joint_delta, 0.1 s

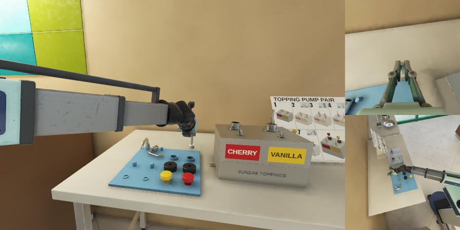R joints -56 82 134 128 39 -34 131, 480 779 872, 13 82 -55, 99 -15 0, 9. Torso joints 612. Base. Camera 507 38 1100, -16 97 -19, 99 16 1

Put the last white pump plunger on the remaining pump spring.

R502545493493454469558491 B500500500
